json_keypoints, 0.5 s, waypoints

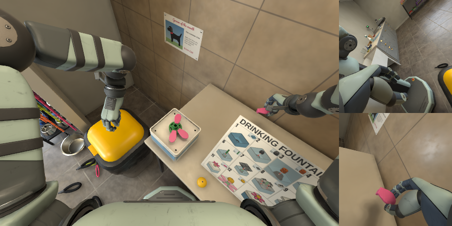R 453 -405 205, 1 1 -100, 96 -29 1, 24, tips 12 21 105, 20 58 105, 6 57 106, -9 37 47. L 388 199 230, 1 0 -100, 96 -28 1, 34, tips 12 -16 105, 20 -63 105, 6 -63 105, -9 -34 55. Base. Head 0 57. Camera 124 -1 702, 54 0 -84, 0 -100 0
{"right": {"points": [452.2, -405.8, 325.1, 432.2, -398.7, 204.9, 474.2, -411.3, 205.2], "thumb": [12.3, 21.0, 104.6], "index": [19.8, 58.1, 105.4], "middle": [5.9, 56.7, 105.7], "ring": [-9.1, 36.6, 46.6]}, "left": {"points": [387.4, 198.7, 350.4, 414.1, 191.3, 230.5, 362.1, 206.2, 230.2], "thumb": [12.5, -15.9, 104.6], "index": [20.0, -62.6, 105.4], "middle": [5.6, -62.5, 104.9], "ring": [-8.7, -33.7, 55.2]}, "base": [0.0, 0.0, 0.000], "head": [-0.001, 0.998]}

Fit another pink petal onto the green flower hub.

{"right": {"points": [464.9, -310.7, 352.1, 451.3, -314.3, 232.1, 479.0, -306.6, 232.1], "thumb": [13.2, 33.0, 101.4], "index": [18.8, 50.4, 103.5], "middle": [5.8, 52.8, 104.6]}, "left": {"points": [387.4, 198.4, 350.4, 414.0, 191.2, 230.5, 362.1, 206.0, 230.2], "thumb": [12.4, -16.0, 104.6], "index": [20.0, -62.7, 105.4], "middle": [5.6, -61.9, 104.9], "ring": [-8.7, -33.7, 55.3]}, "base": [-0.1, 0.0, 0.000], "head": [-0.003, 0.997]}
